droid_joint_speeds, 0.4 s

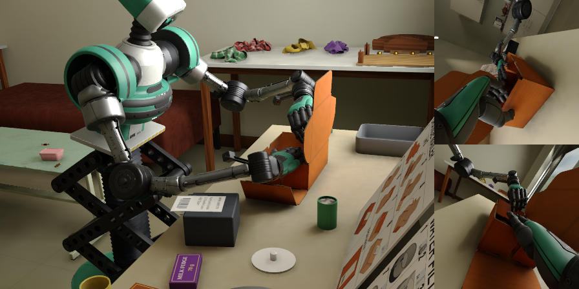R joints 44 22 -17 82 91 -81 -61, 552 -78 752, -7 50 -87, 18 86 48, 29, tips 55 104 74, 26 144 97, 4 154 102, -18 145 98, -40 122 86. L joints 48 38 -25 98 94 -68 -82, 577 104 816, 43 -36 -83, 19 93 -31, 23, tips 14 -27 124, 21 -66 124, 4 -65 125, -12 -66 122, -28 -68 109. Torso joints 138. Base. Camera 912 -1264 1311, -39 85 -34, 92 40 -6

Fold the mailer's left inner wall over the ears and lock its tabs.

[0.00, 0.00, 0.00, -0.01, 0.00, 0.00, 0.00, 0.68, 0.000, 0.000, 0.000, 0.000, 0.000, 0.000, 0.000, 0.000, 0.000, 0.000, 0.000, 0.000, -0.001, 0.002, -0.001, -0.15, 0.10, -0.08, 0.32, -0.45, 0.30, 0.10, 1.00, 0.001, -0.045, -0.011, 0.000, 0.023, -0.004, -0.001, 0.012, -0.003, 0.000, 0.010, 0.000, 0.000, 0.007, 0.000, 0.000, 0.000, 0.000, 0.000]
